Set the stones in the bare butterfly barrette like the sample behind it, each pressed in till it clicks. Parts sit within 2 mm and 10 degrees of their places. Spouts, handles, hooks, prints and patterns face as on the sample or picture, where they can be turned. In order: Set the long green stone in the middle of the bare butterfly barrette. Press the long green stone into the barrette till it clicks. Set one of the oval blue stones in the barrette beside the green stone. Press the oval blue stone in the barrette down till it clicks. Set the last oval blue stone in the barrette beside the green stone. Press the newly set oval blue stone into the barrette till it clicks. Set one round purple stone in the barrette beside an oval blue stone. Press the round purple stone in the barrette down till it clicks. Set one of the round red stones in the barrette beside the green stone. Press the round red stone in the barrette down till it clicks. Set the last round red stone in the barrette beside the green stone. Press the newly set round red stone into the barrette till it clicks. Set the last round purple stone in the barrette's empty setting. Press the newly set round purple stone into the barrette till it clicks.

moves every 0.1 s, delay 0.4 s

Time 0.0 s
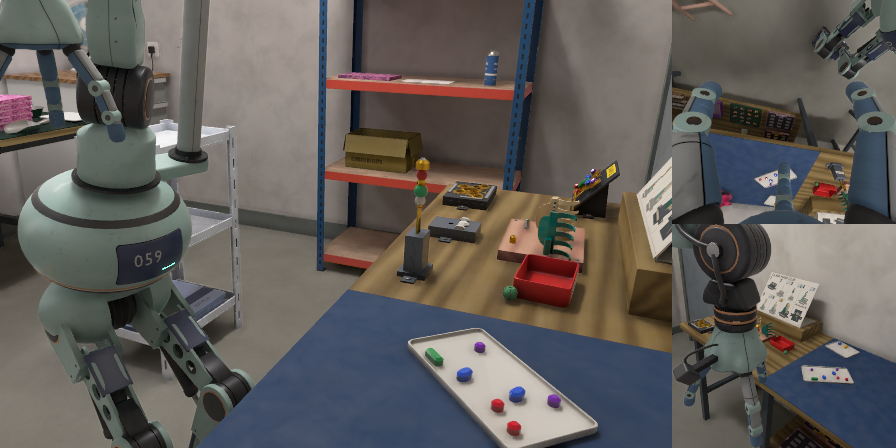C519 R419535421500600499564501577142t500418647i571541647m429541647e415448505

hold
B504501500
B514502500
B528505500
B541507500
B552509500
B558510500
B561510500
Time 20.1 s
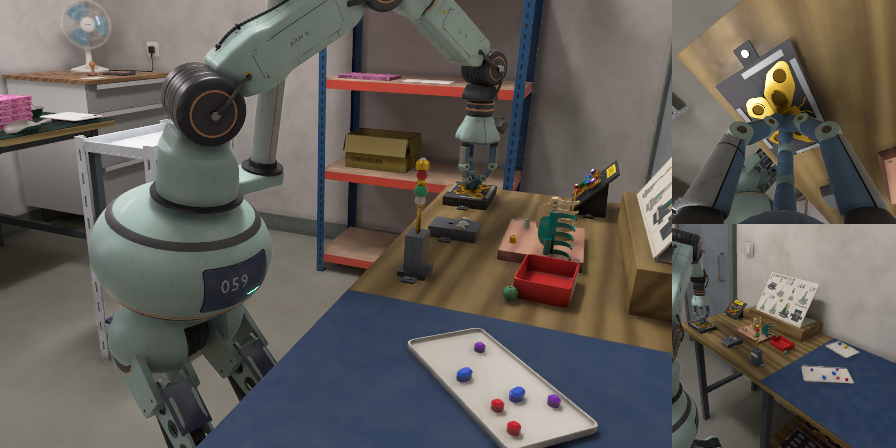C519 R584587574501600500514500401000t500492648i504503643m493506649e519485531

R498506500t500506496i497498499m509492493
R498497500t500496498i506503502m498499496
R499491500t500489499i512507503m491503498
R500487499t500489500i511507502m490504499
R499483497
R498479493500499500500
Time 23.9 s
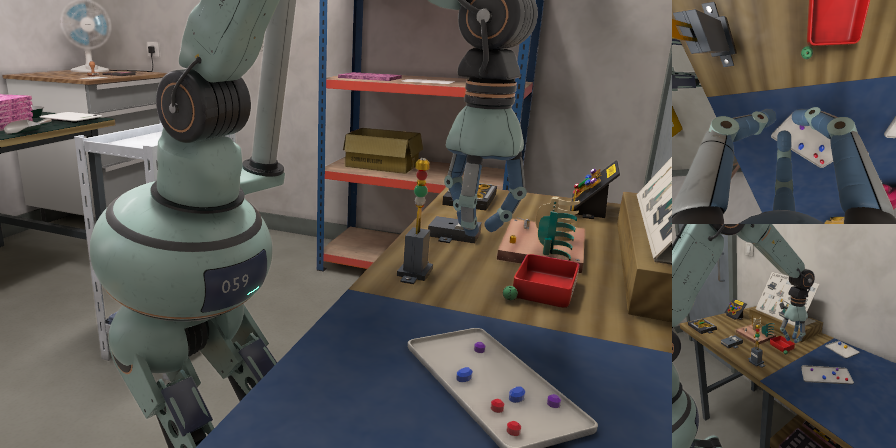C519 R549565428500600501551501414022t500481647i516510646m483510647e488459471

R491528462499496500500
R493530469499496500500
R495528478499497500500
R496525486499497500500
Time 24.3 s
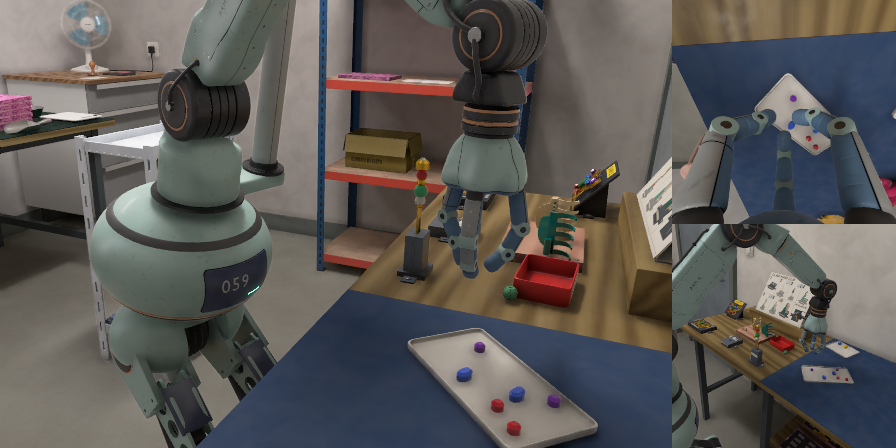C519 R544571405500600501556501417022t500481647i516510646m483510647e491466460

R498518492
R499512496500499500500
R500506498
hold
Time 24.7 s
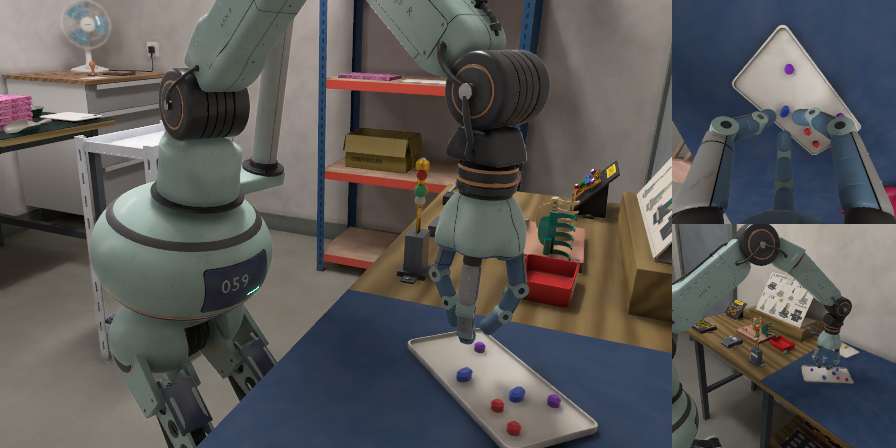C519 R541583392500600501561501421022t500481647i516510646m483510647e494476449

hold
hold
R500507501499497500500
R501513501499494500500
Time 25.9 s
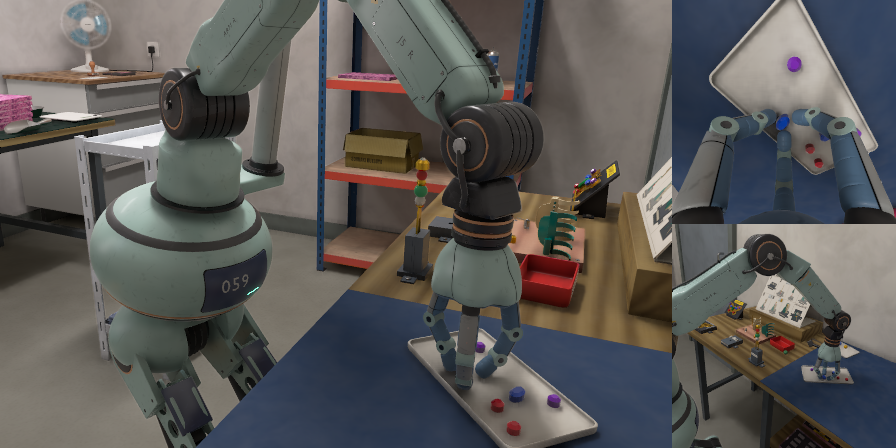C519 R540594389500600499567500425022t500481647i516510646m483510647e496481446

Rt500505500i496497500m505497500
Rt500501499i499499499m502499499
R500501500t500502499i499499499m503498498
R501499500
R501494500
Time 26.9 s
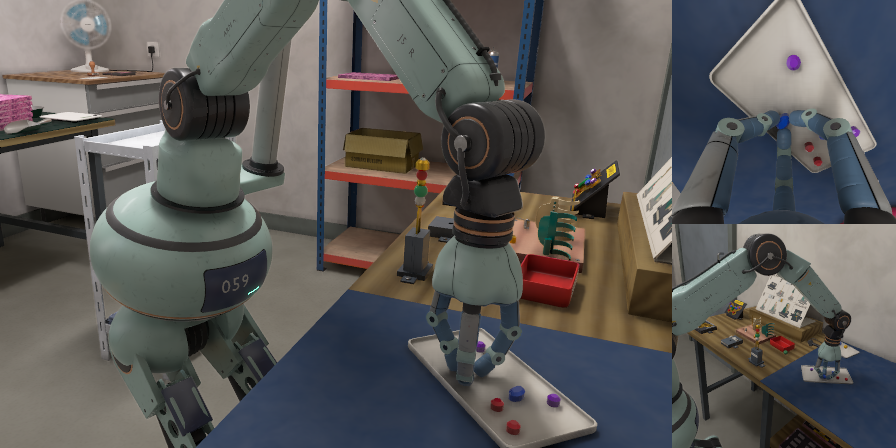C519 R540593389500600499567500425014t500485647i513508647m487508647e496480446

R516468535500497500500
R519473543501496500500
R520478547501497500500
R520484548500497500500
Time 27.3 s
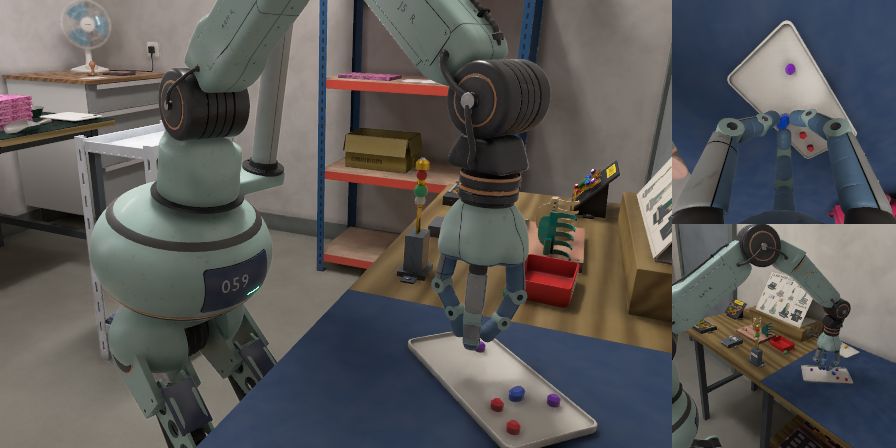C519 R542582393500600499568499426015t500486647i513508647m486508646e494474451

R520488550500496500500
R520490552501496500500
R520492552501497500500
R519495552501497500500
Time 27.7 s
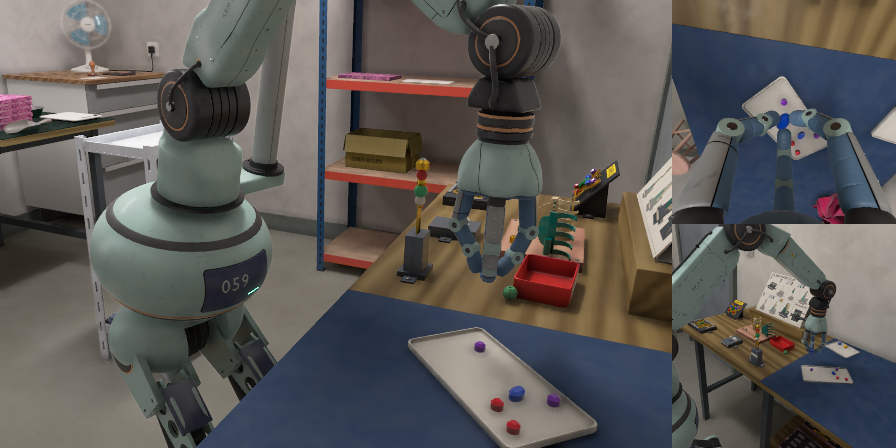C519 R550570411500600499571499430015t500486647i513508647m486508646e493466462

R518497553501496500500
R517498553501496500500
R516499552500497500500
R516500553500497500500
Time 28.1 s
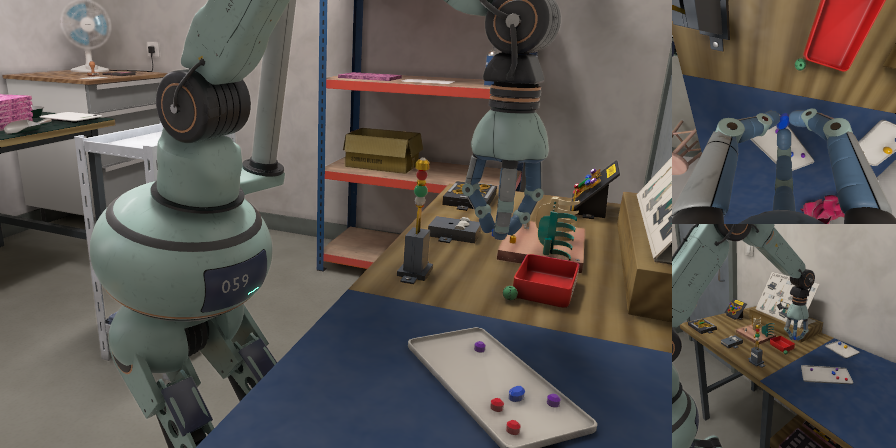C519 R558565433500600499575499433015t500486647i513508647m486508646e492461472

R515500554501496500500
R514500554501496500500
R513500553501497500500
R513500554501497500500
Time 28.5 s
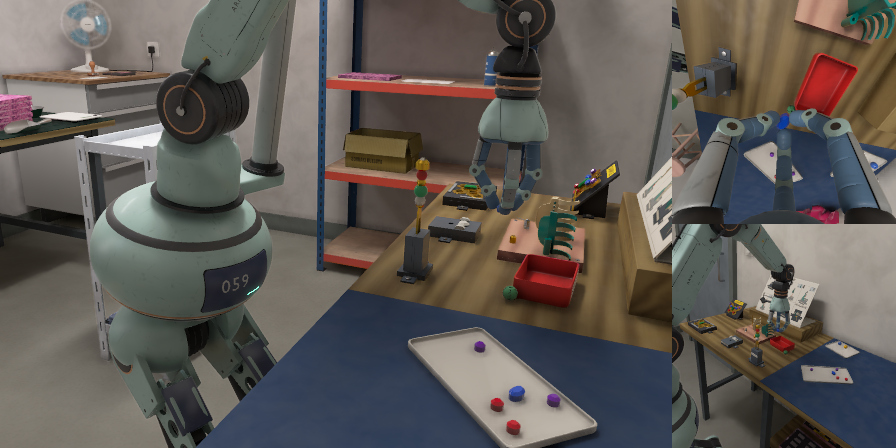C519 R566564456500600499578499437015t500486647i513508647m486508646e494459480

R512500554501497500500
R511500555501496500500
R510500555500496500500
R509500554500497500500
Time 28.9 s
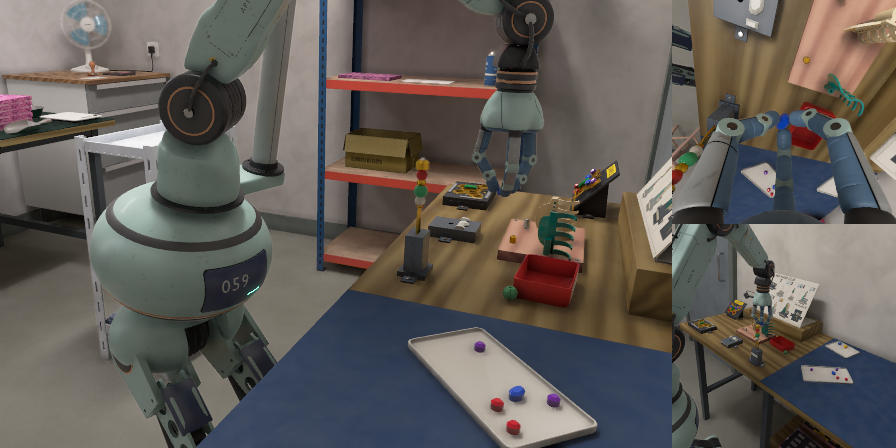C519 R572564479500600499581499442015t500486647i513508647m486508646e497460487

R509500554501497500500
R508500555501496499500
R507501555501496499500
R506503555501497500500
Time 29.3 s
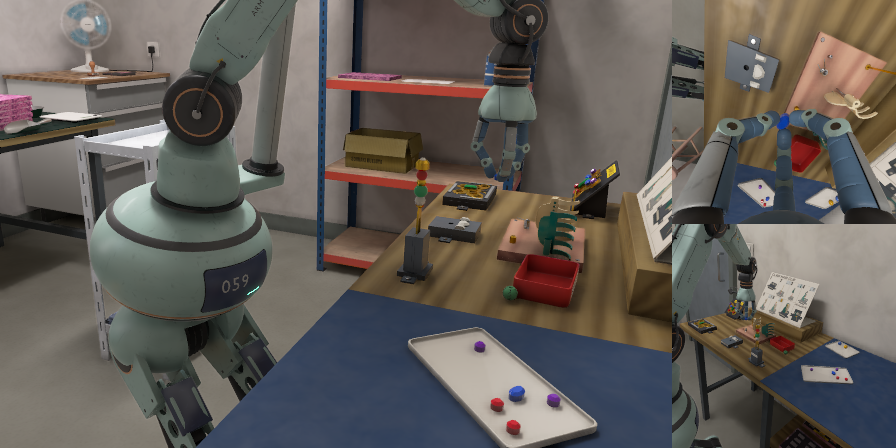C519 R577564503500600499584499446015t500486647i513508647m486508646e501461495

R506505555501497500500
R505510555500496500500
R504514554500496500500
R503519549501497500500
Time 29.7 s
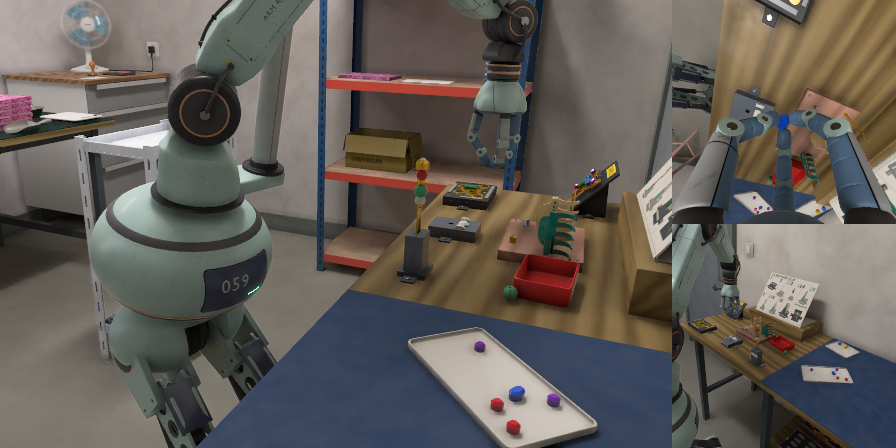C519 R580565527500600499587499450015t500486647i513508647m486508646e505464505

R502524542501497500500
R501526532501497499500
R501525522500497499500
R501521514500497500500
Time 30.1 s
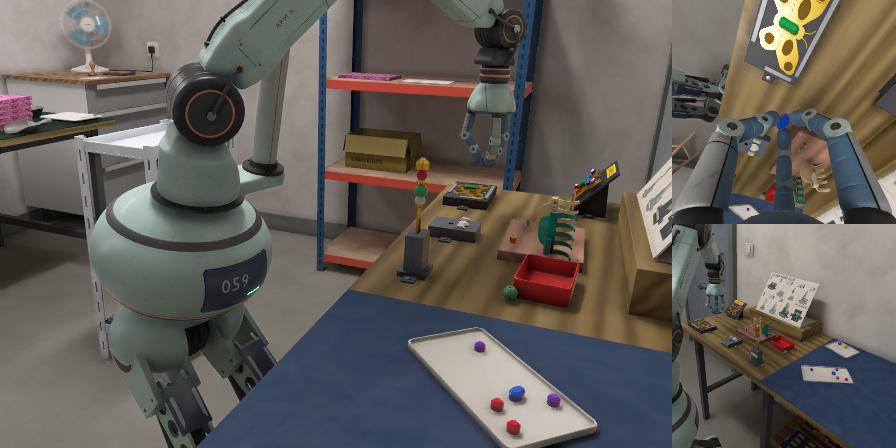C519 R583568551500600499589499455015t500486647i513508647m486508646e511471516

R500516507
R500509503
hold
R500501500
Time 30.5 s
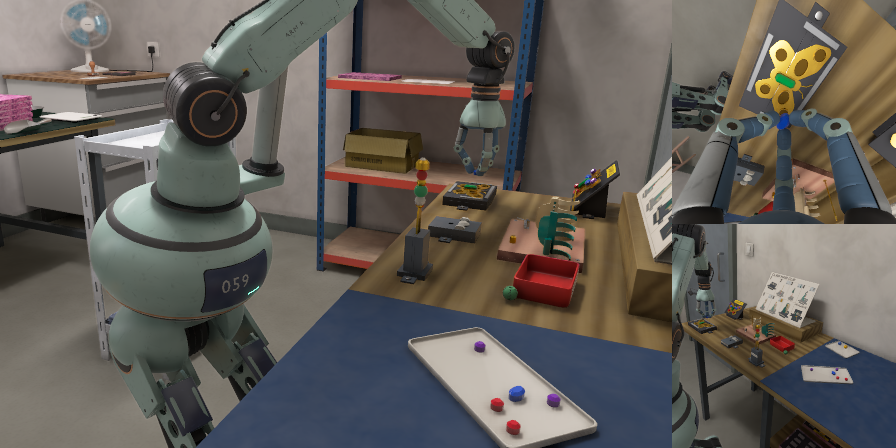C519 R583579566500600499591499459015t500486647i513508647m486508646e516479526

hold
hold
R499506499501500500500
R499513499
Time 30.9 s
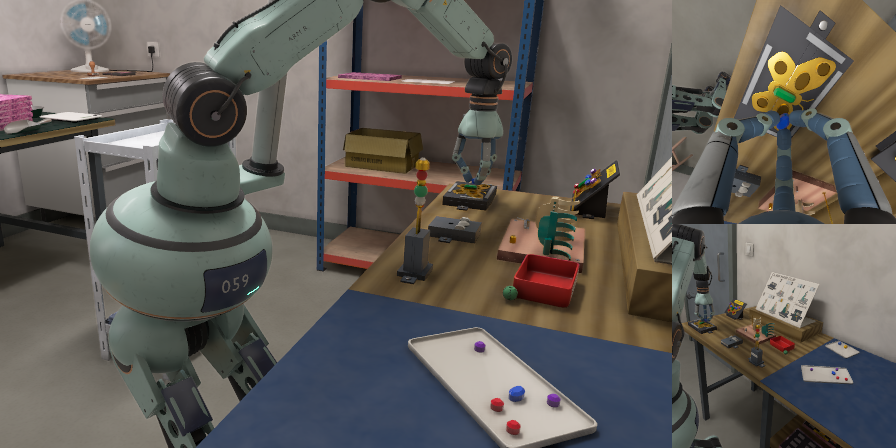C519 R583583568500600499592500460015t500486647i513508647m486508646e518481527

R499514499
R500509500
R500504500
hold
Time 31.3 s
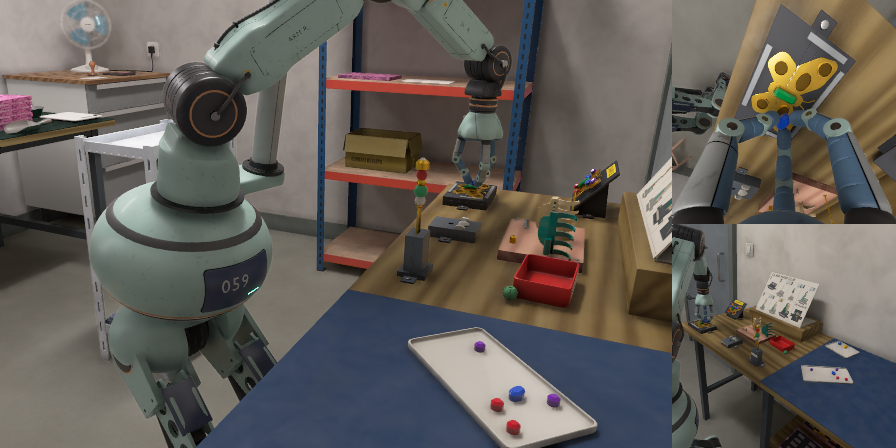C519 R583585567500600500592500460015t500486647i513508647m486508646e518482527

hold
Rt500501499i498500499
Ri499500500m501500500
Rt500499500i501500500m499501500
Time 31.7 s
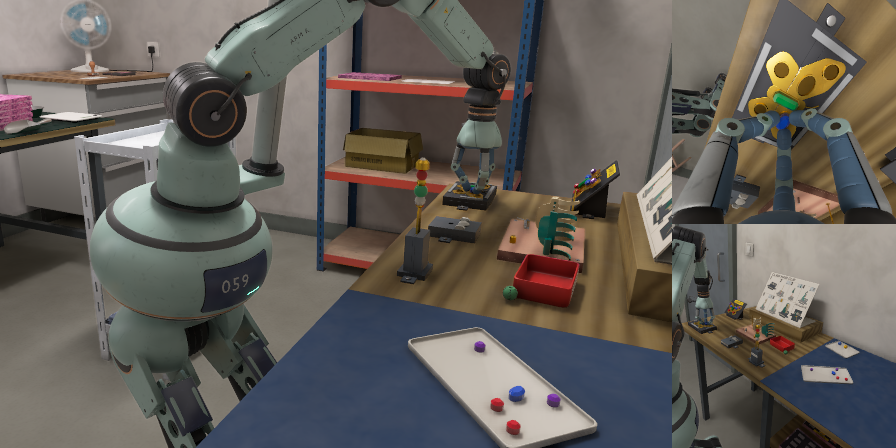C519 R583589567500600500592500460014t500486647i513508646m486508646e519483528

R500499500t500497500i503501500m497502500
Ri503501500
Rt500496500m498501500
Rt500498500
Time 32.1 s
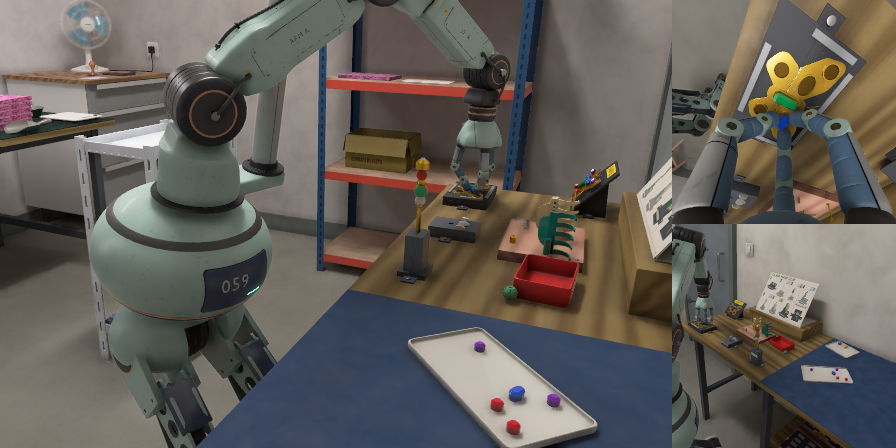C519 R583589567500600500592500460015t500485647i513509646m486508647e519483527

R500495501m500499500
R499490501
hold
hold
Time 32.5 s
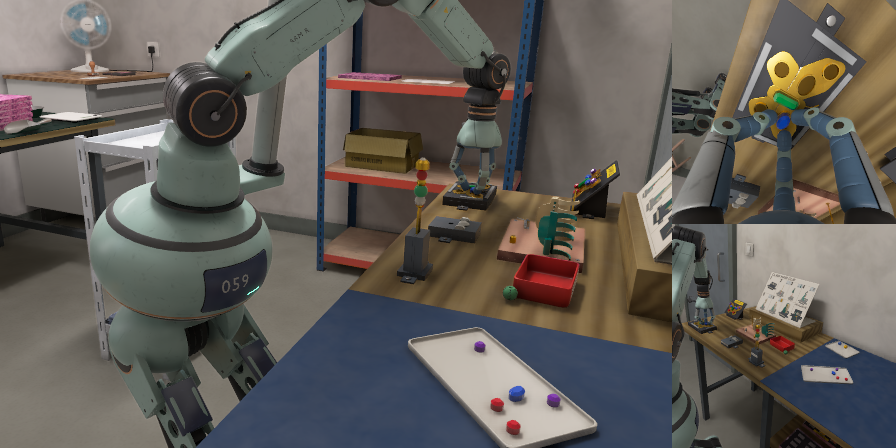C519 R583589567500600500592500460021t500482647i516509647m484510647e519483527

R500500500
hold
Rt500505500i496497500m504498500
hold
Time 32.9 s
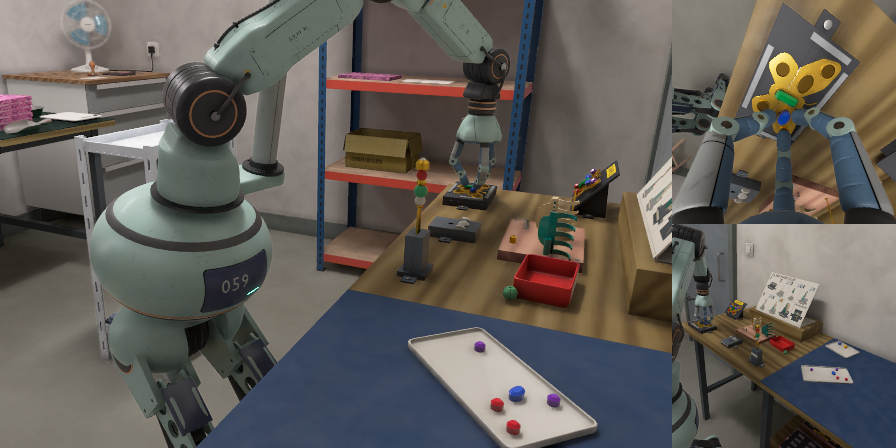C519 R583586568500600500592500460021t500481647i516510647m484509646e518482527

Rt500505500i496497500m504498500
Rt500505500i495497500m505498500
Rt500505500i495498500m504498500
Rt500505500i495498500m504497500
Rt500505500i495497500m505497500
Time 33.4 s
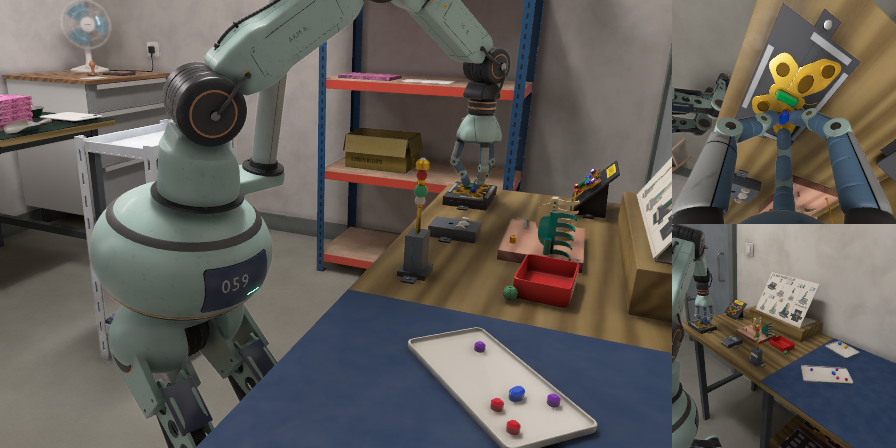C519 R583586568500600500592500460014t500485647i513507647m487508647e518482527

Rt500505500i495497500
Rt500504500m505497500
R500503500t500504498i495497497m505497497
R500507500t500506497i493496496m507496496
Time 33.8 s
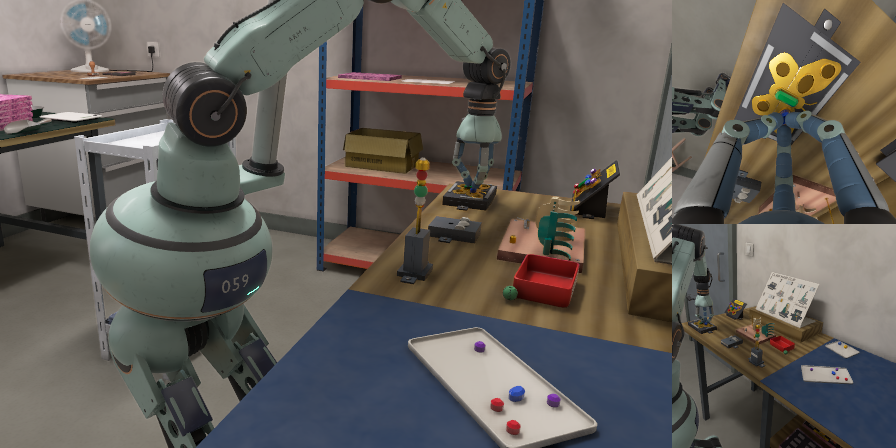C519 R583586568500600500592500460004t500491647i508505647m491505647e518482527

R500510500
R499514500i493496496
R499518500
R499520500
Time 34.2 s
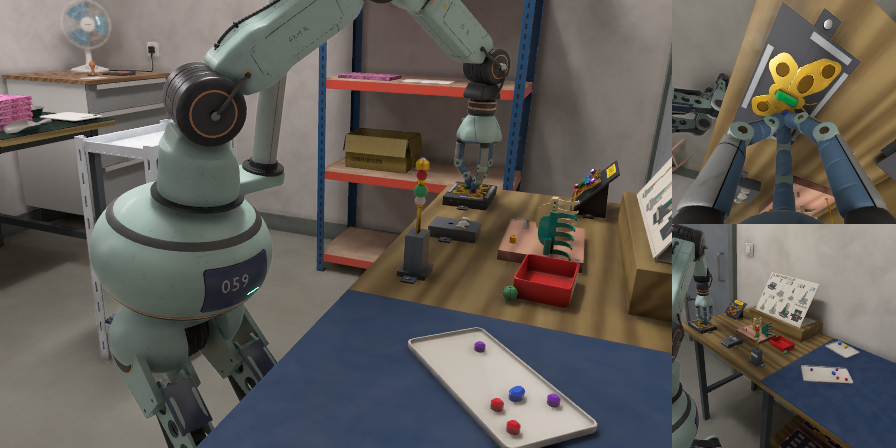C519 R583586568500600500592500460000t500493647i507504648m493504647e518482527

R498521501t500508496i490495495m509496496
Rm509496497
hold
hold
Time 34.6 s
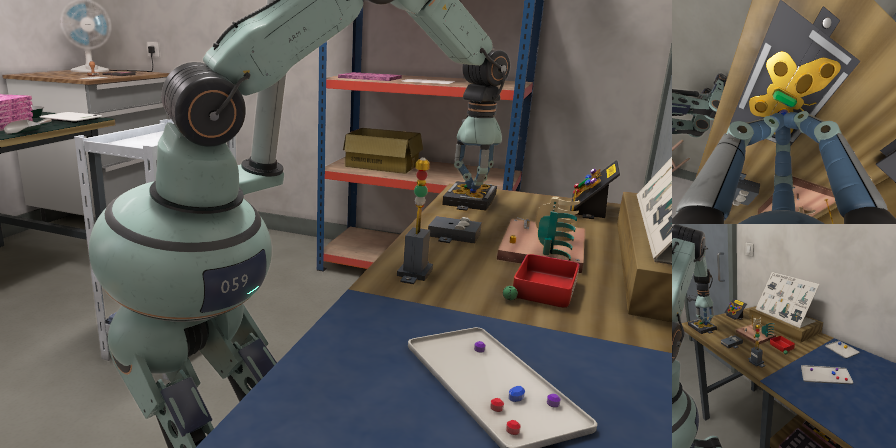C519 R583587567501600500592499460000t500493647i507503647m493502646e518482527

R498508501t500506497i491496497m508497498
R498497501t500499498i499500498m501501499
R499492500t500491499i506504499m493505500
R499487499t500488499i510506499m490506500
R499483496
R499479493500499500500t500495501
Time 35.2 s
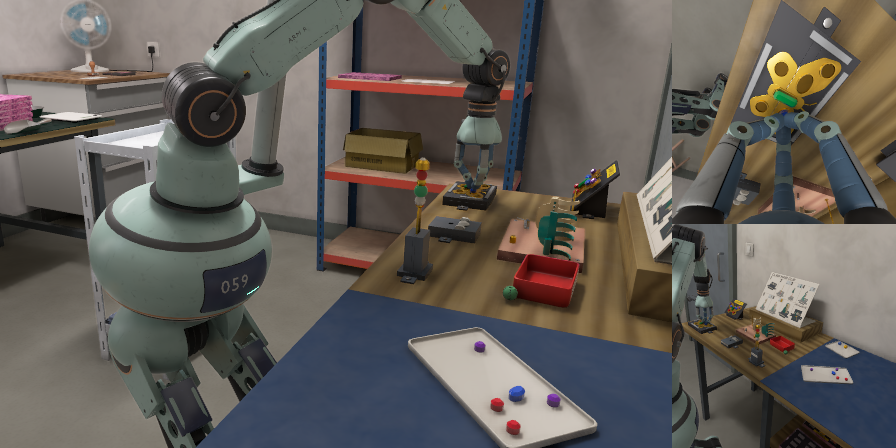C519 R583587568500600500592500460000t500493647i507504647m493503647e518482527

R498474485
R496471475
R494473464
R492478456500499500500
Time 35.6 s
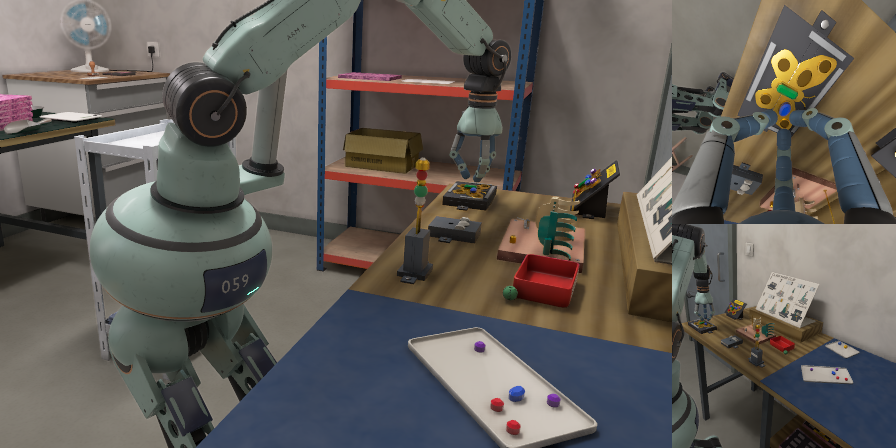C519 R582581567500600500592500461019t500482646i515509646m485509646e516480526

R492484450
R492489449500499501500
R492492447
R491494447499499500500
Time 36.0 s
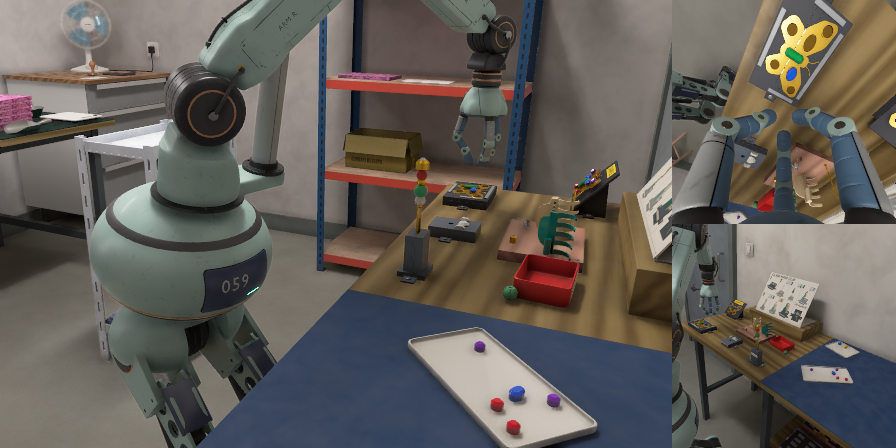C519 R581569554501600500592500461022t500481647i517510646m483509647e511472519

R491497448499498500500
R491499448
R492500447
R492500447500499500500
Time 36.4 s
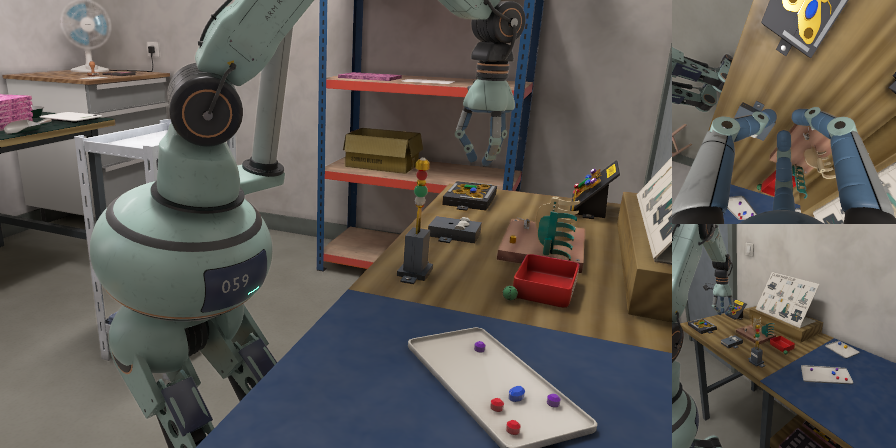C519 R577564532500600501593500463022t500481647i517510646m483509647e504464507

R492500448
R491500447
R491499447499499501500
R492500448
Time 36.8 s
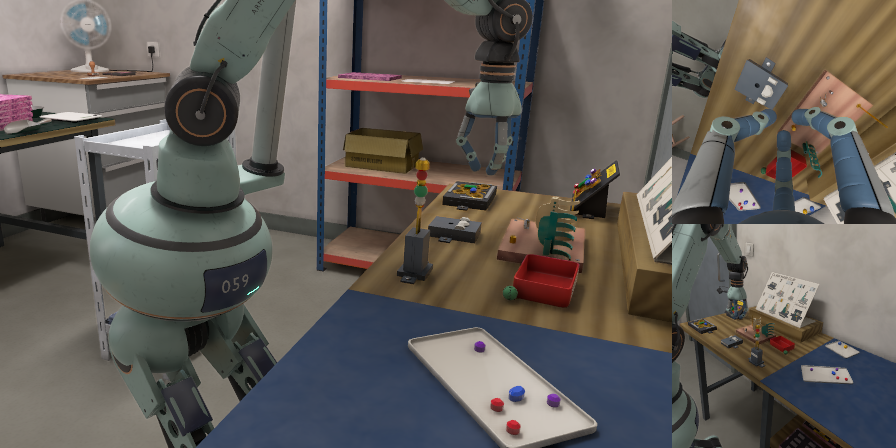C519 R573564509500600501593500464022t500481647i517510646m483509647e498459497

R492500448499499500500
R492500447
R491500447499499500500
R492500448500499500500
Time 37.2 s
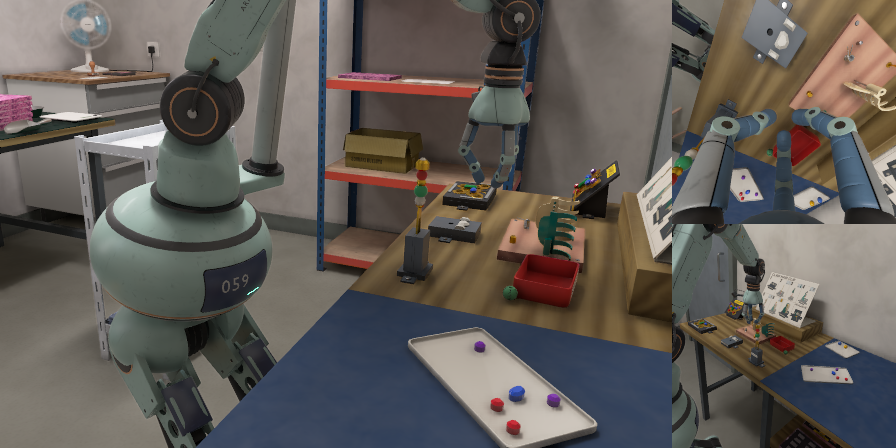C519 R569564486500600501594500466022t500481647i517510646m483509647e494458490

R492500448500499500500
R492500447499499500500
R492501448499499500500
R491501447499499500500
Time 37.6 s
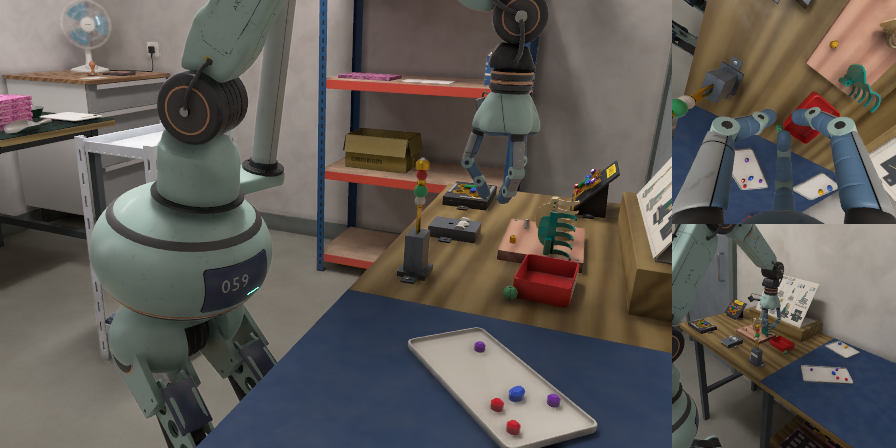C519 R566564463500600501595500467022t500481647i517510646m483509647e493458483

R491502447499499500500
R492503447499499500500
R492505447
R492507448499499500500
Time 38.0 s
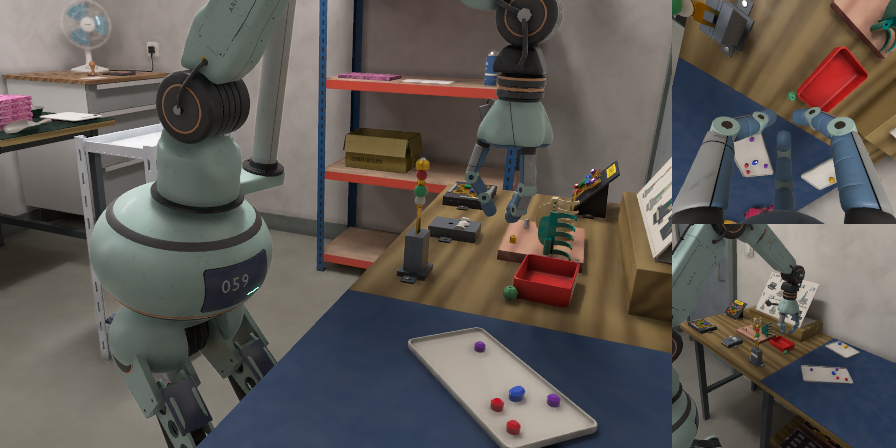C519 R562564440500600501595500469022t500481647i517510646m483509647e493460475

R492510449500499500500
R492513450500499500500
R492519451499499500500
R493524454
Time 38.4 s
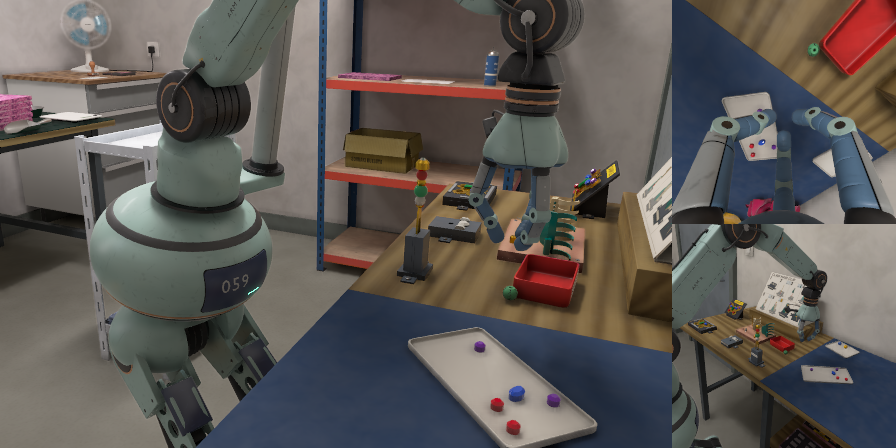C519 R558565417500600500595500470022t500481647i517510646m483509647e495466466

R494528461499499500500
R495530468
R497528478499499499500
R498524486
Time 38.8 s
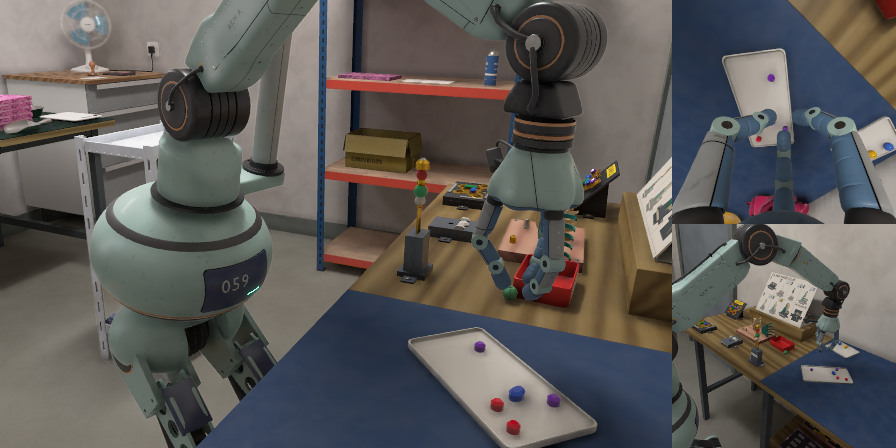C519 R555572395500600501596500472022t500481647i517510646m483509647e498475454

R498518492
R499512496
R500506498
hold
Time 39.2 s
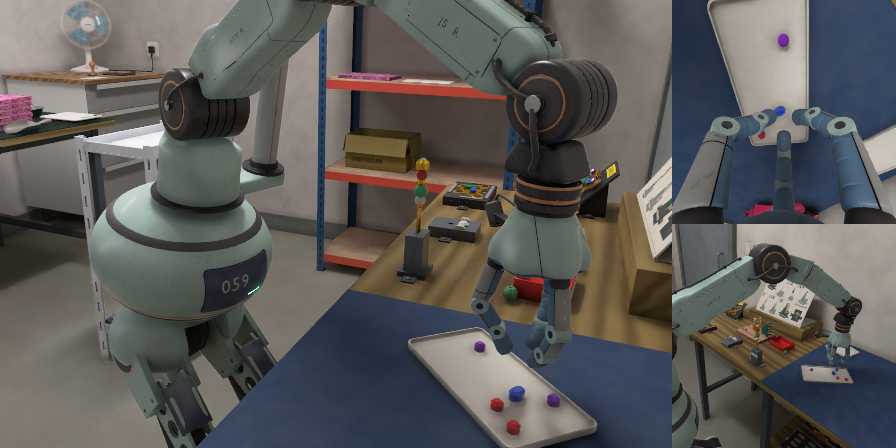C519 R553584383500600501596500473022t500481647i517510646m483509647e501487444

hold
hold
R500504501500500501500
R499508502500501501500
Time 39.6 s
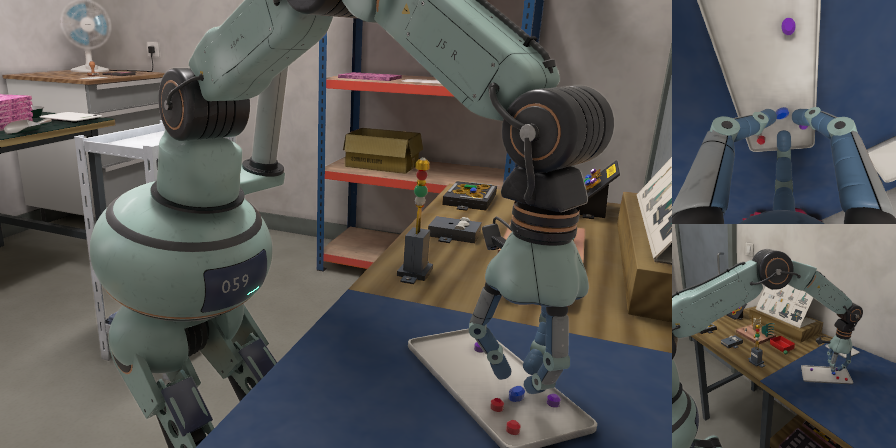C519 R552589381500600500596500473022t500481647i517510646m483509647e501490442

R499510502
R499510501
R500508500
R500506500
hold
R500501500
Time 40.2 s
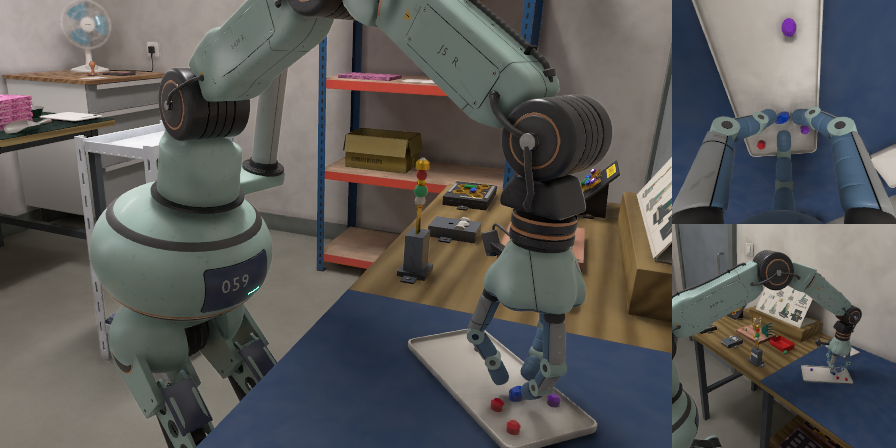C519 R552591381499600500596501472022t500481647i517510646m483509647e502491441

hold
hold
Rt500506500i496498500m504498500
hold
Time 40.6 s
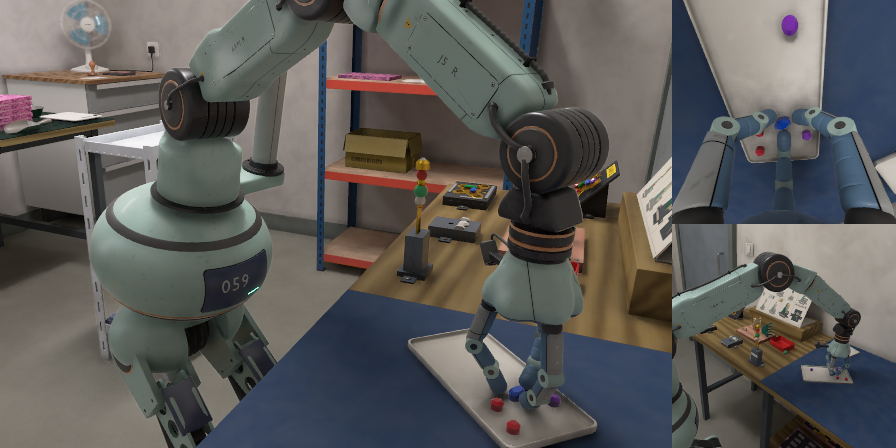C519 R552594381500600500596500472022t500481647i517510646m483510647e502492441

Rm504497500
Rt500507499i496497500m505497500
Rt500505499i500499500m501500500
Rt500503498i498499499m502499498
R501500500m502499498
R501495501
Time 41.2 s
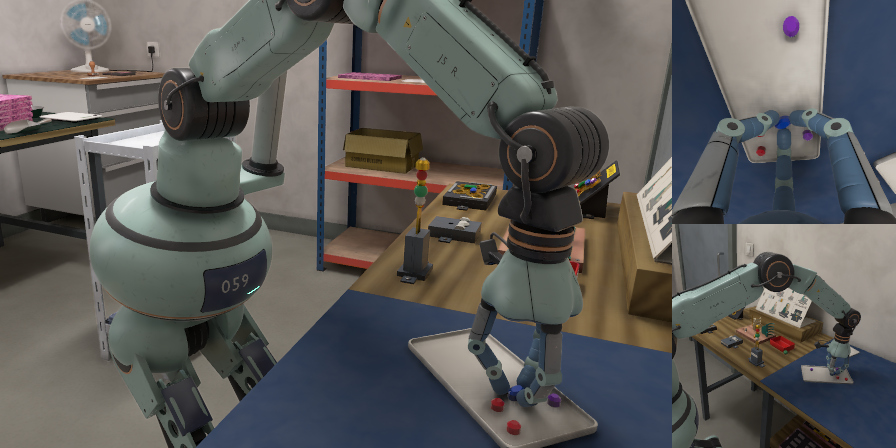C519 R552594382499600500596501472015t500485648i514508647m486508647e502492441

R501488502t500502499
R501481503
R501474508
R503468516500499500500
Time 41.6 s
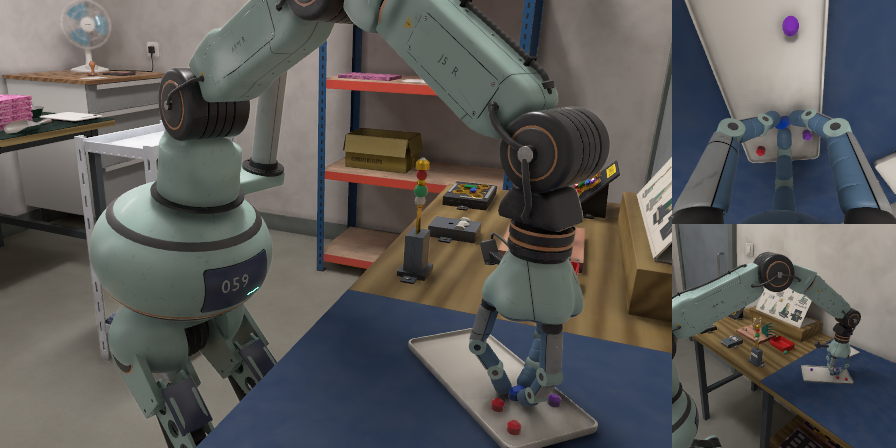C519 R552593382499600500596501472014t500486647i513508647m487508647e502492441

R504467526500498500500
R506468535500497500500
R508471543501497500500
R509476548501497501500
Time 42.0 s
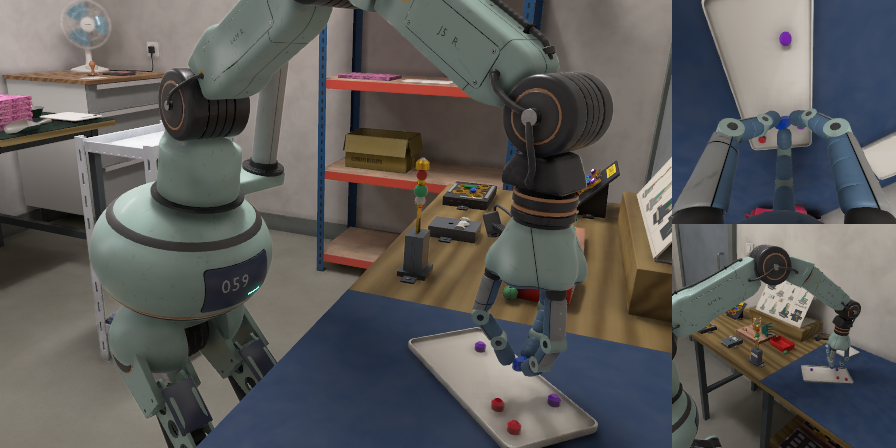C519 R553584384500600500596500473014t500486647i513508647m487508647e501487444

R509482550500497501500
R509487551500497500500
R509490552501498500500
R509492553501498500500
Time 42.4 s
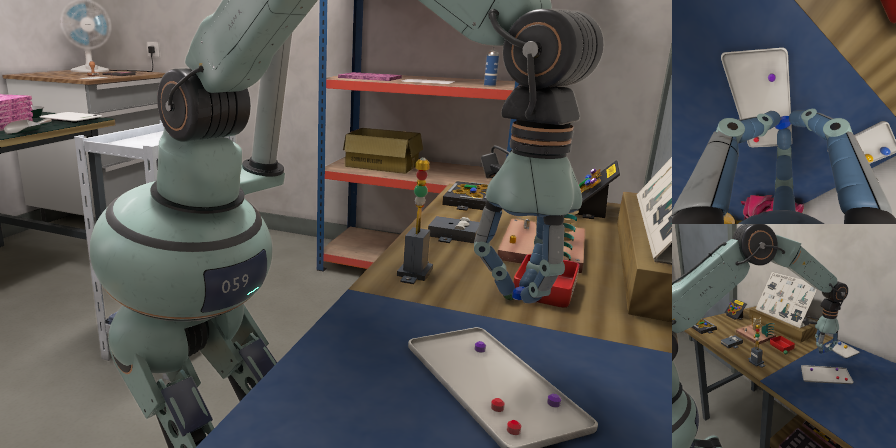C519 R556571400500600500597500476014t500486647i513508647m487508647e498475454

R510494553501497500500
R510496554501497500500
R509498553501497501500
R509498552500497501500
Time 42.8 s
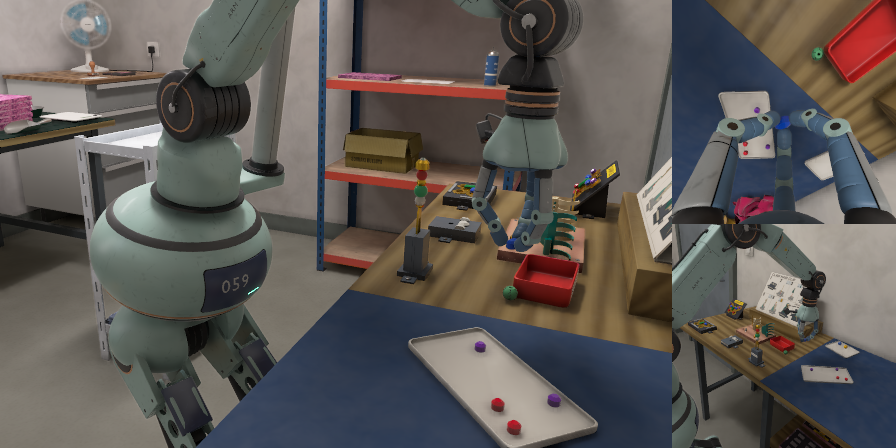C519 R559566423500600499598500480014t500486647i513508647m487508647e495466466

R510499552500497500500
R510499553501497500500
R509500553501497500500
R509500553501497500500
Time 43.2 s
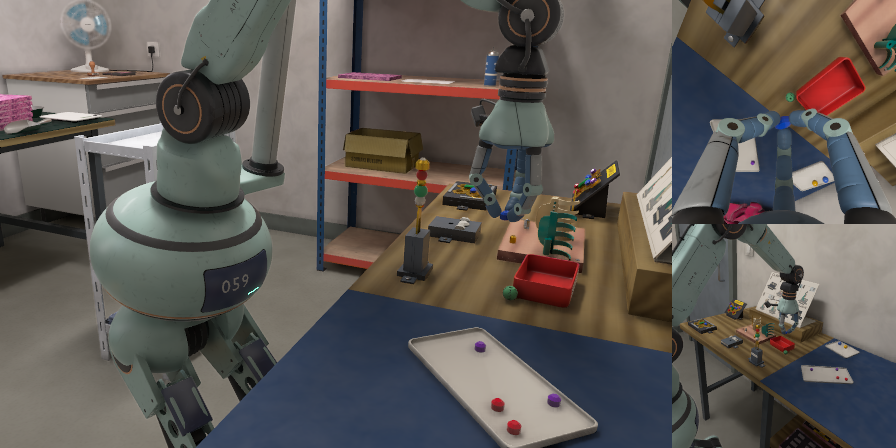C519 R564564446499600499599501485014t500486647i513508647m487508647e494461475

R509500553501497500500
R510500553501497500500
R510501553501497500500
R510500553501497500500
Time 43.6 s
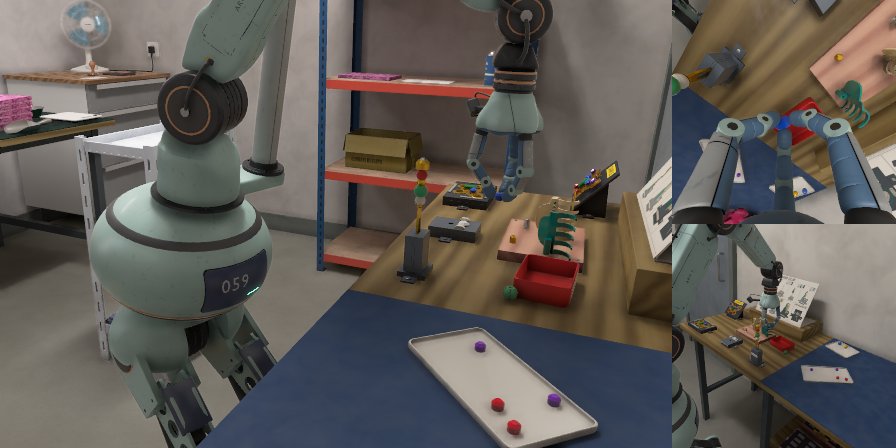C519 R568564469499600499599501489014t500486647i513508647m487508647e494459483

R510500553500497500500
R509500553500497500500
R509500553501497500500
R510500553501497499500
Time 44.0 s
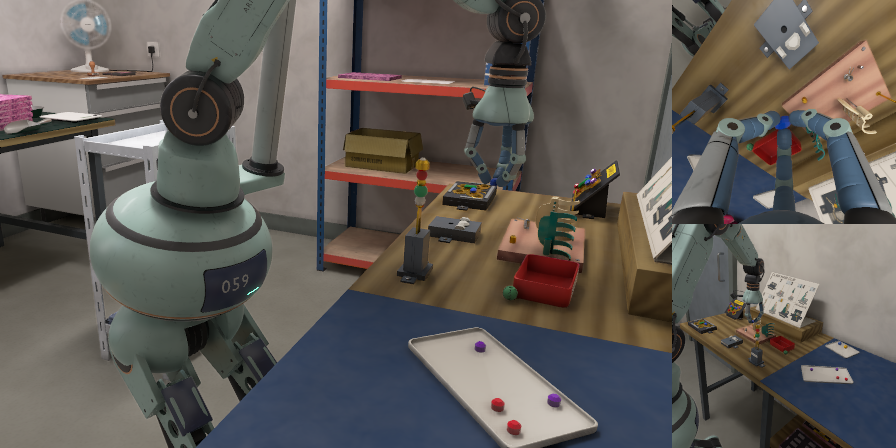C519 R572564492499600499600501494014t500486647i513508647m487508647e496459490

R510500553501497499500
R510500553501497500500
R510501553501497500500
R510502553500497500500
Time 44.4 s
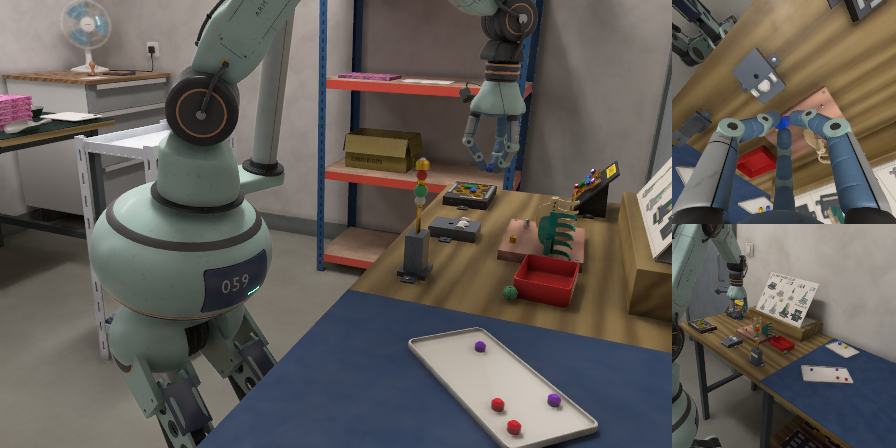C519 R576564516499600499600501498014t500486647i513508647m487508647e501461498

R509504552500497500500
R509506553501497500500
R510510552501497500500
R509515551
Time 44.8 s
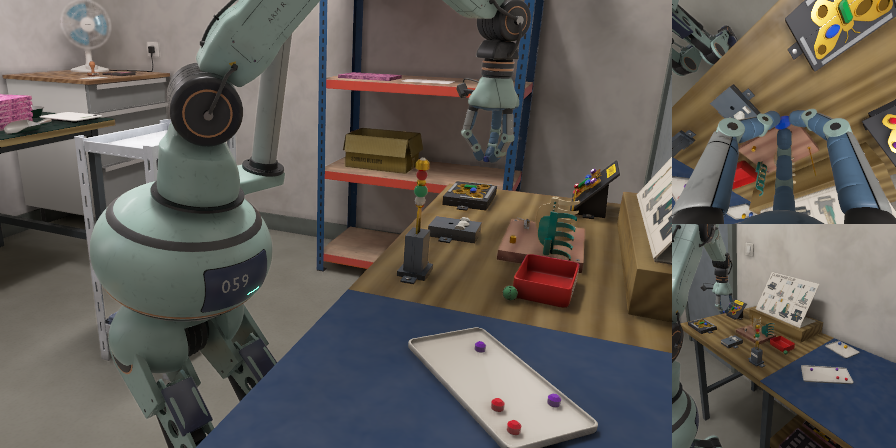C519 R580564539499600499600501503014t500486647i513508647m487508647e506465508

R508521547501497499500
R507525540501497499500
R506526529500497500500
R504525520500498500500
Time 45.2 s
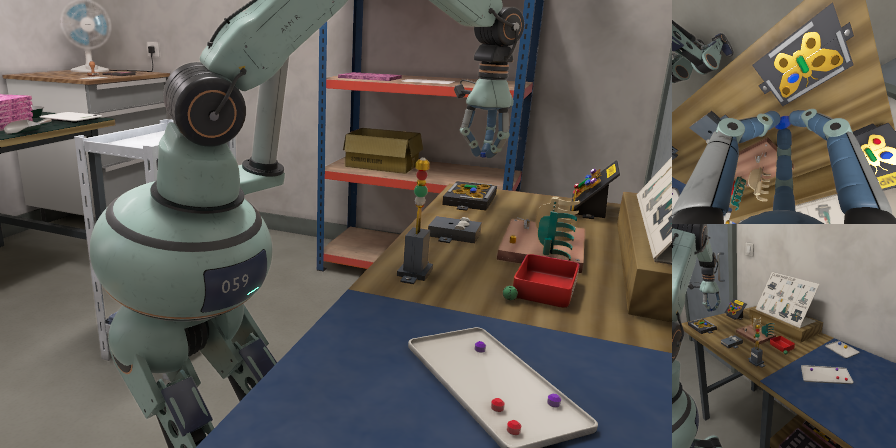C519 R584567561499600499600501507014t500486647i513508647m487508647e513474520

R502521513501498499500
R501515507
R500509502
hold
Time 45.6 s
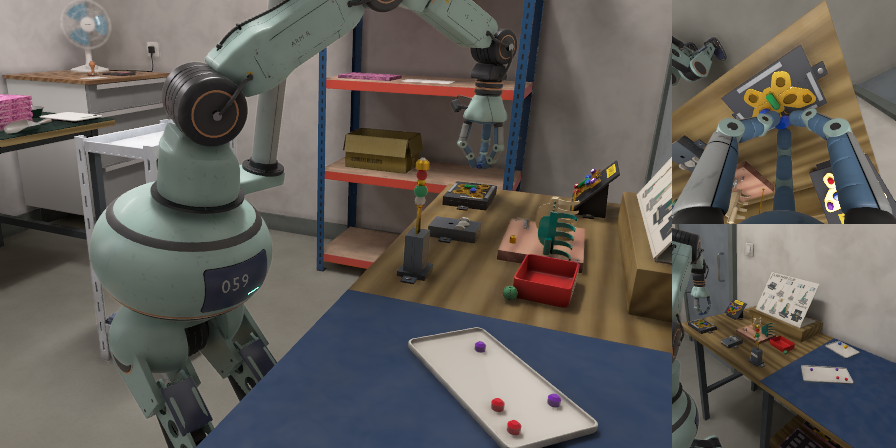C519 R587578577499600499599501511014t500486647i513508647m487508647e519485532

R500501500
hold
hold
R500507499
